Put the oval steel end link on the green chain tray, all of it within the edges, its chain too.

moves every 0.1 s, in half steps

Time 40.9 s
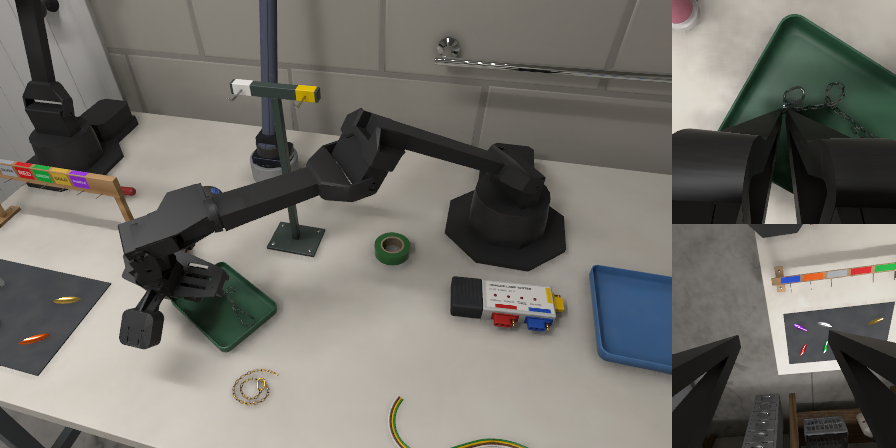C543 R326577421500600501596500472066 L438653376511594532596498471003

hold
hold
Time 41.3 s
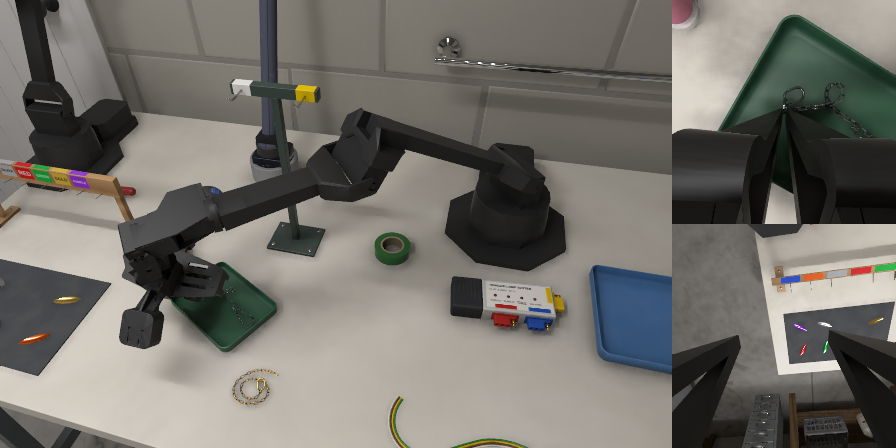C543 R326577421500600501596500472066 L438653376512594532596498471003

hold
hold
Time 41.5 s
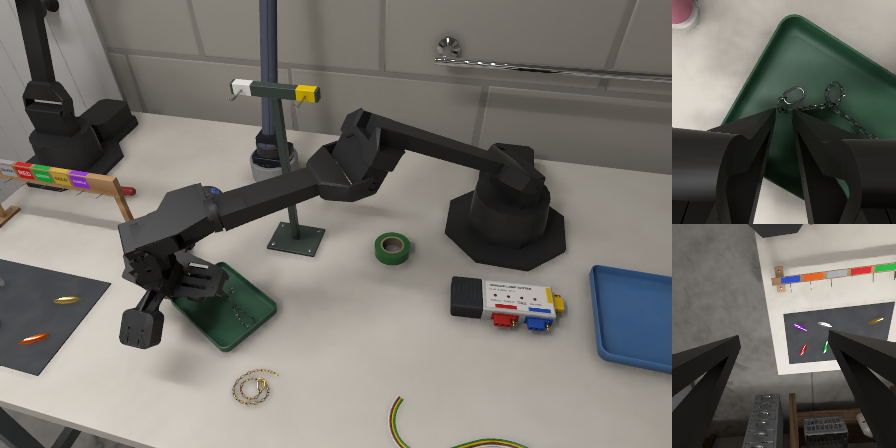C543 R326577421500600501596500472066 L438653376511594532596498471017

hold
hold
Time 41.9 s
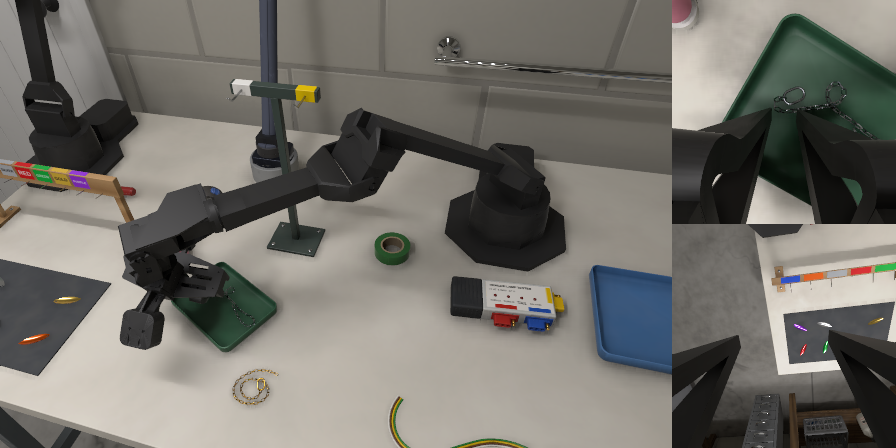C543 R326577421500600501596500472066 L438653376512594532596498471019

L496412495
L499388487497500508519
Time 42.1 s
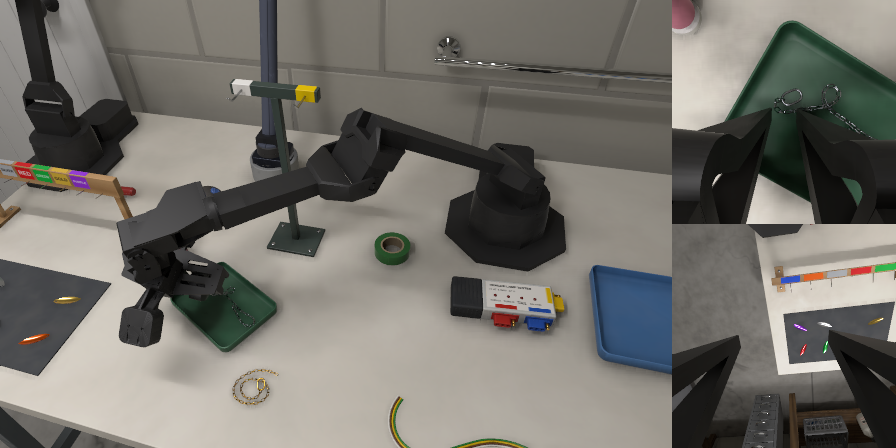C543 R326577421500600501596500472066 L438651376512594533596497471019

L511374482
L527368477497500508537
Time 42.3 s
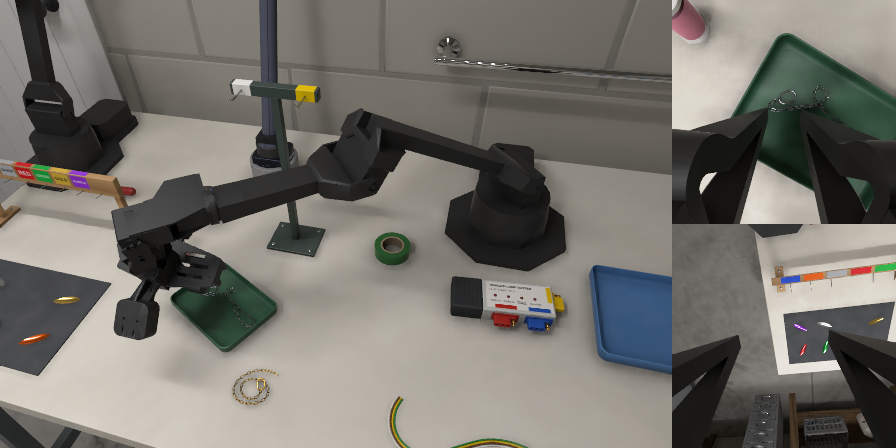C543 R326577421500600501596500472066 L439646376513593533596497471029

L539362471
L549360469496500511529
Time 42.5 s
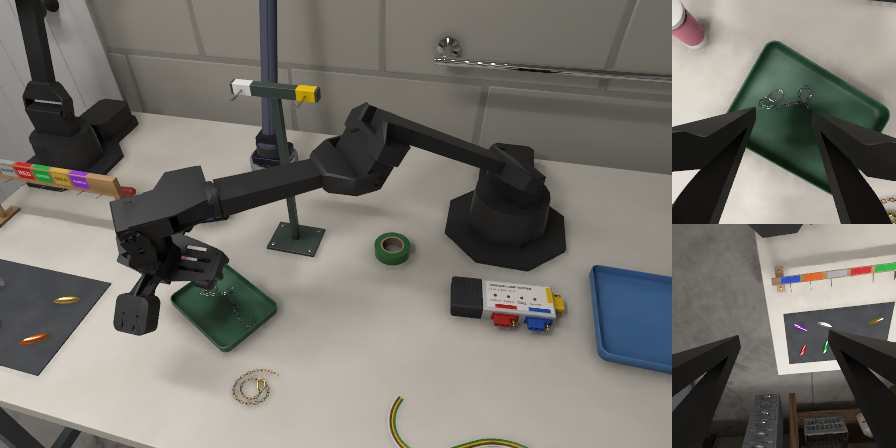C543 R326577421500600501596500472066 L442640374514593533596496471047

L549380469
L540404473494498511500
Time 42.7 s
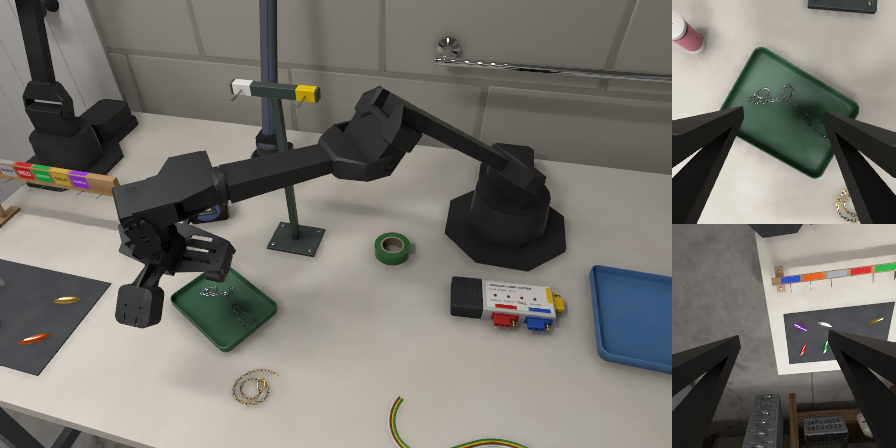C543 R326577421500600501596500472066 L446634372514593533596496471065

L527426481
hold
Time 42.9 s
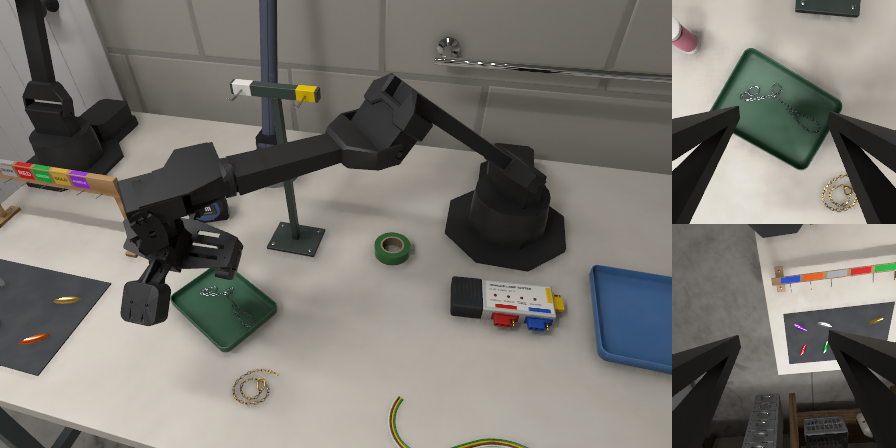C543 R326577421500600501596500472066 L448632370514593533596496471066

hold
hold
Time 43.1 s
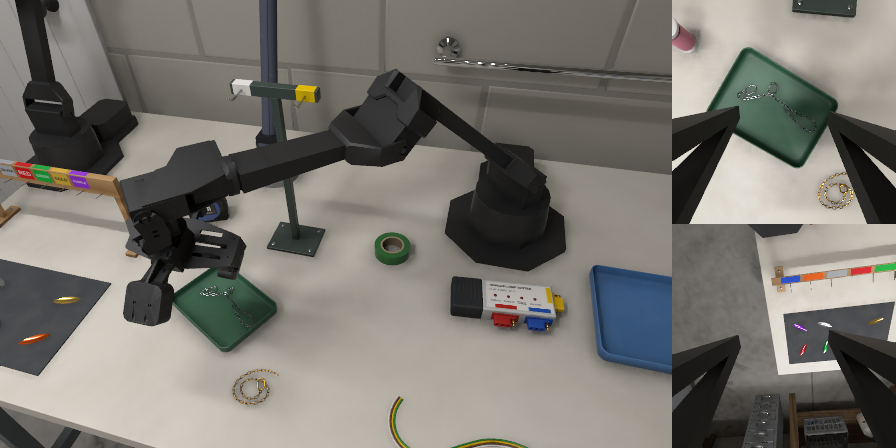C543 R326577421500600501596500472066 L449631370513593533596496472066

hold
hold
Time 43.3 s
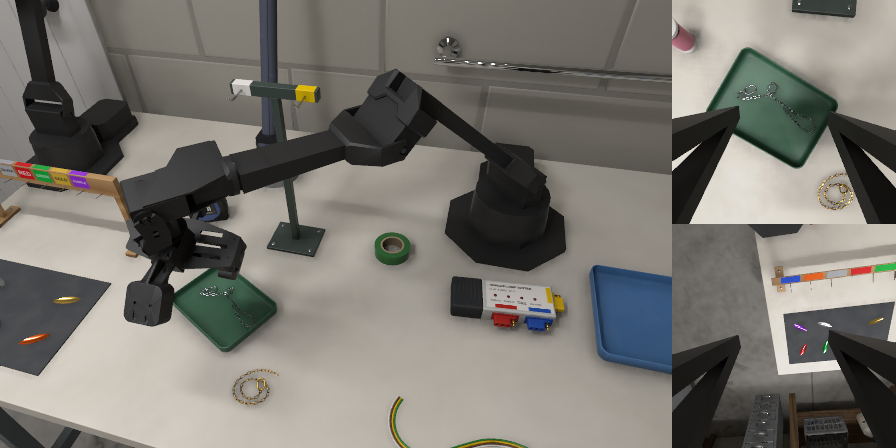C543 R326577421500600501596500472066 L449631370513593533596496472066

hold
hold
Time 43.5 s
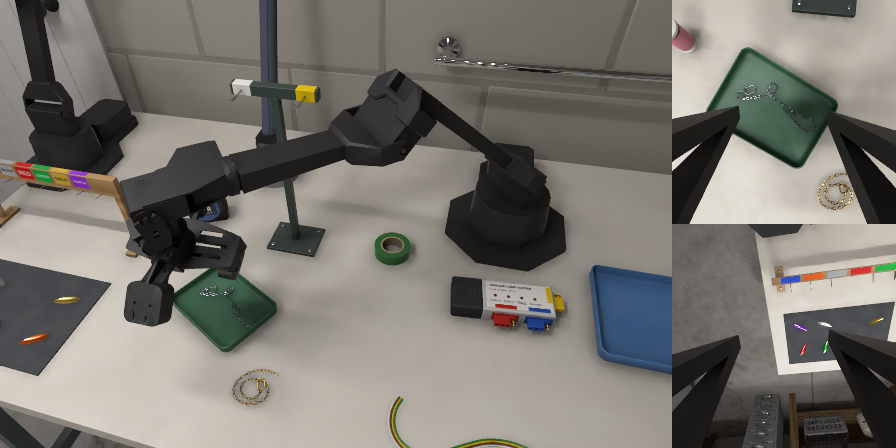C543 R326577421500600501596500472066 L449631370513593533596496472066

hold
hold
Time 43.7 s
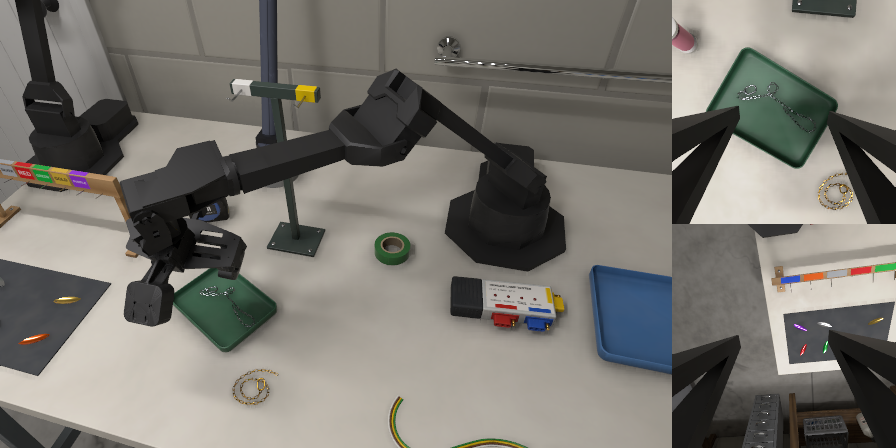C543 R326577421500600501596500472066 L449631370513593533596496472066

done
